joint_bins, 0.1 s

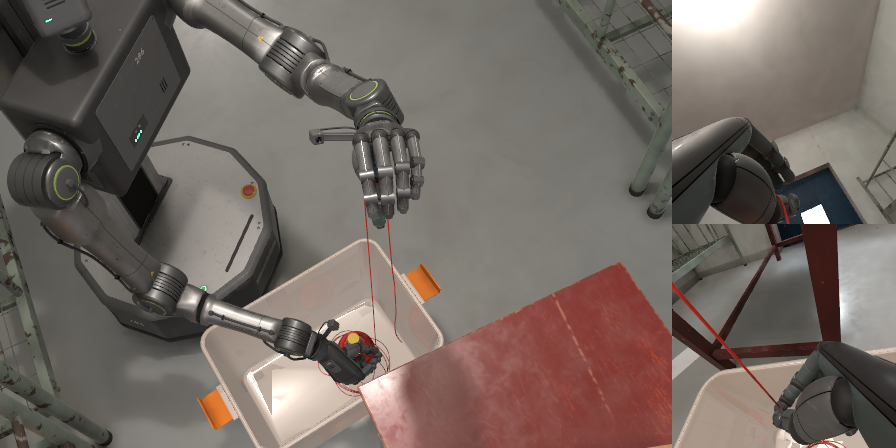R joints 15 4 68 11 -37 69, 702 -206 341, 39 66 -64, 65 -69 -32, 0, tips 17 51 147, 20 62 149, 8 54 76, -12 51 67, -26 49 61. L joints 101 -4 35 109 -22 -67, 793 -299 1332, 42 -90 -10, -7 8 -99, 13, tips 18 -40 148, 25 -71 149, 5 -72 149, -15 -72 145, -33 -75 130. Torso joints 470. Camera 1009 -769 2321, -24 39 -89, 93 35 -9

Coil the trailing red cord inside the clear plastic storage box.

128 128 128 128 128 128 26 129 122 128 127 138 129 128 128 130 128 127 128 128 127 129 128 128 128 128 128 128 30 128 128 128 128 128 128 128 128 128 128 128 128 128 128 128 128
